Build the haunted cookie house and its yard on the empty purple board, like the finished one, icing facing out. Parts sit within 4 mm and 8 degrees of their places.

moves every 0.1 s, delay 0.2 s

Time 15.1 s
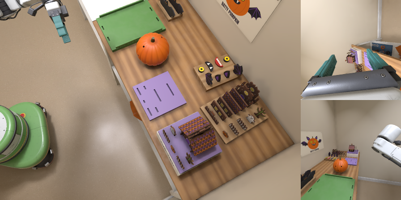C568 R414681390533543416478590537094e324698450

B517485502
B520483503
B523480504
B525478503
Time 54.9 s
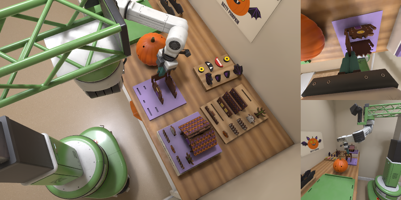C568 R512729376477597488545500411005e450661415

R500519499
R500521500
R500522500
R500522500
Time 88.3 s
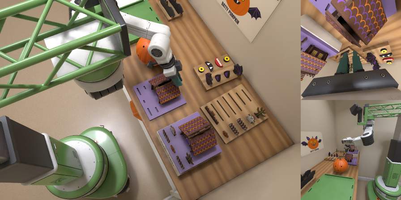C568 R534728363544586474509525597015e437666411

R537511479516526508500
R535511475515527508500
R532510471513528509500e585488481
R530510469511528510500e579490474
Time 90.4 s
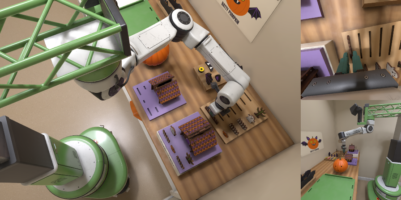C568 R577752333500600500587500550015e525664391

R499506499500500500497
R500503500
R500501500500500500497
hold
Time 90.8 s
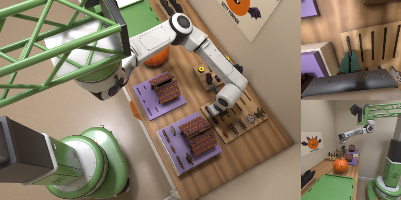C568 R577756333500600500587500550009e525667390

R500500500
hold
R500499500500500500497
R500493500
R500484500e501490503
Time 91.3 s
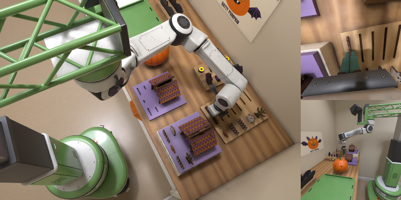C568 R577757333500600500587500550005e525667390

R498471501500500500504e500481507
R495461503500499500500e497475511
R488455507500494500500e490473517
R479455511500489500500e483474521
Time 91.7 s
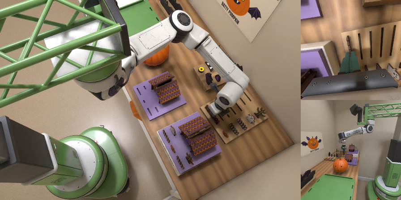C568 R577752333500600500587500550005e525663392

R473461515500480500500e476480523
R469469517500473501500e472484523
R467478519500469501500e469489522
R466483520500468501500e467491521
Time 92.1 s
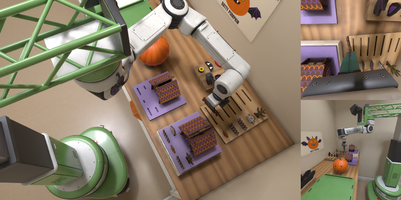C568 R569732338501600500577499563005e519653400

R465487520500468500500e463493521
R464489520500469500500e460499519
R463492520500469501500e453515518
R463494521500468501500e451517515
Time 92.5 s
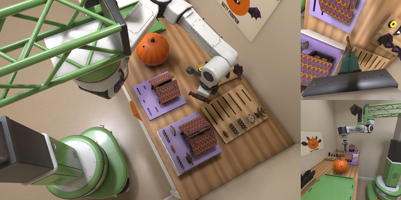C568 R555724346501600500541499591005e504648409

R463495521500468500500e451509512
R463494521500469500500e451500510
R462494521500470501500
R461495522500472501500
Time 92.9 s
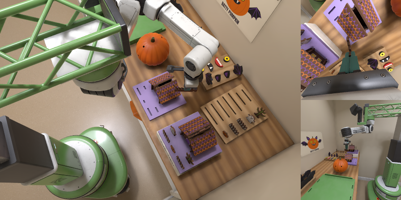C568 R539721355500600500496500600005e484653416

R465498520500481500500e446504501
R471502517500489500500e454508497
R481507510
R490510505
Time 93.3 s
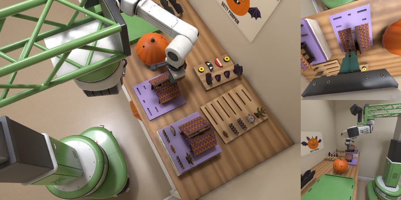C568 R523719364500600500459500591005e461653418

R497507502
hold
hold
hold
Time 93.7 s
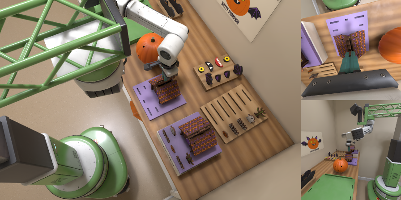C568 R518723367500600500455500590005e452656416

R500500500
R500501499
R500503499
R500504500
R500504500
R500505500
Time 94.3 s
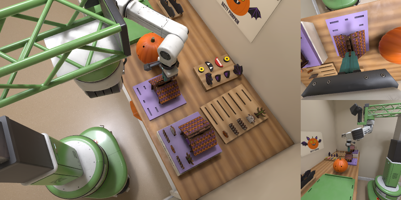C568 R518723367500600500456500590005e453656416

R500505500
R499505500
R499504500
R500504500
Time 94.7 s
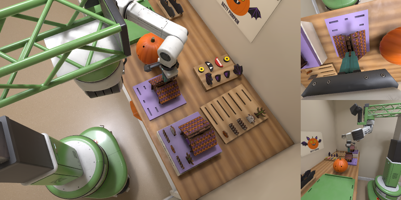C568 R518725367500600500456500590005e452658416

R500505500
R500505500
R500505500
R500505500
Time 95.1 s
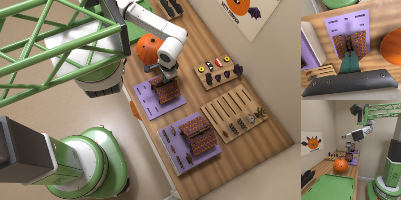C568 R518728367500600500456500590005e452659416

hold
R500501500
hold
hold
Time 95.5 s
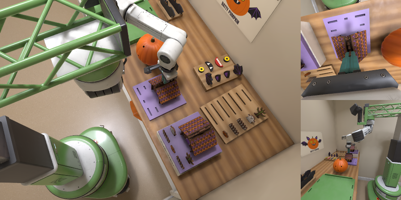C568 R518730367500600500456500590005e452660416

R500500500500500500510
hold
hold
hold
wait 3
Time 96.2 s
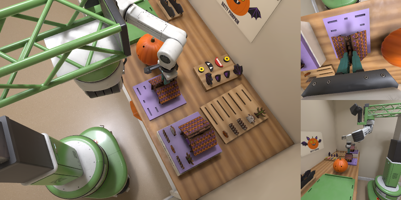C568 R518730367500600500456500590015e452660416

hold
R500493499
R500484499
R501472499
R503464498
R509460493500499500500e516487504
